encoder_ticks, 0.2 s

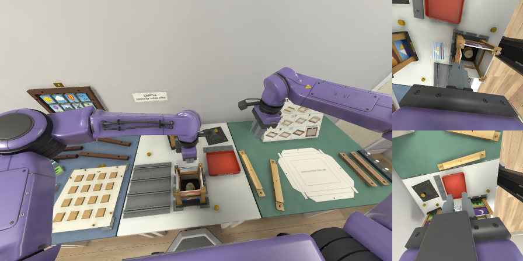R joints 143 62 47 113 79 106 -80, 449 -290 303, 0 0 -100, -100 3 0, 22. L joints 110 18 75 106 -46 -92 -160, 406 -14 220, 0 0 -100, -100 2 0, 2. Torso joints 786. Base. Camera 129 -9 700, 67 -8 -74, -11 -99 0
3676,2751,2588,3331,2952,3253,1133,22,3304,2253,2904,3251,1528,998,226,2,786,0,0,2048

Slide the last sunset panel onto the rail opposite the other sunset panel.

3676,2751,2588,3331,2952,3253,1133,22,3298,2252,2900,3251,1517,1005,225,0,786,0,0,2048
